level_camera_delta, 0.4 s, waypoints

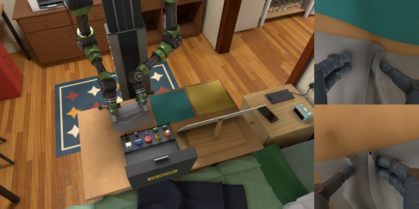R -300 1181 860, 0 100 1, -15 -1 99, 40, tips 0 -30 145, 12 27 147, -12 27 147. L -131 1181 928, 0 100 -1, 42 0 -91, 47, tips 0 31 144, 12 -33 146, -12 -33 146. Base. Camera 1198, -3 77 63, 100 4 0

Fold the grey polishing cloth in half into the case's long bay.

R501501500500500500501t500500500i500500500m500500500 L501502499500500500487t500495500i500507499m500508499 B500500500
